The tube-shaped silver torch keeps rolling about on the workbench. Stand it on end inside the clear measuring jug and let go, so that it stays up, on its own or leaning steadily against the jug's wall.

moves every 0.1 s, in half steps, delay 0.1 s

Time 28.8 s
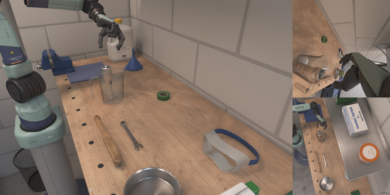C530 R458564476492569428600504493060t515509624i524584626m507584625r490540566l479539560e355511462

hold
hold
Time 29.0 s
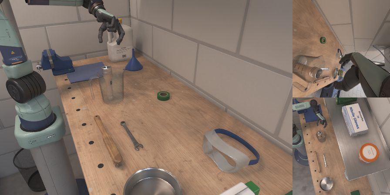C530 R458561477492569428600505493060t515509624i524584626m507584625r490540566l479539560e356511461

hold
hold
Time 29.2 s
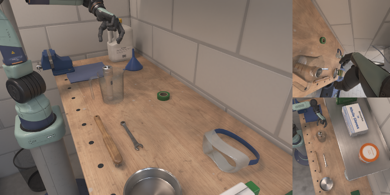C530 R458561477492569428600505493060t515509624i524584626m507584625r490540566l479539560e356511461

hold
hold
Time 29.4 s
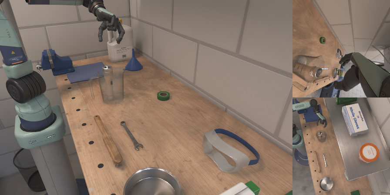C530 R458561477492569428600505493060t515509624i524584626m507584625r490540566l479539560e356511461

hold
hold
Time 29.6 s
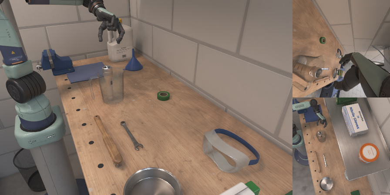C530 R458561477492569428600505493060t515509624i524584626m507584625r490540566l479539560e356511461

hold
hold
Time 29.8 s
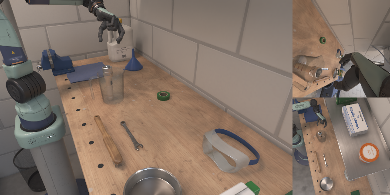C530 R458561477492569428600505493060t515509624i524584626m507584625r490540566l479539560e356511461

hold
hold
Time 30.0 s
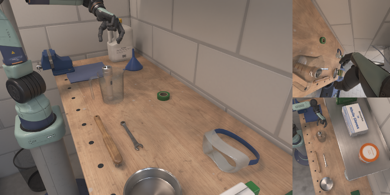C530 R458561477492569428600505493060t515509624i524584626m507584625r490540566l479539560e356511461

hold
hold
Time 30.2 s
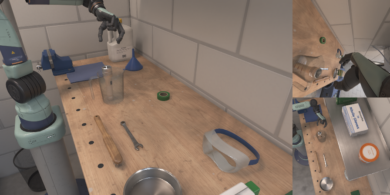C530 R458561477492569428600505493060t515509624i524584626m507584625r490540566l479539560e356511461

hold
hold
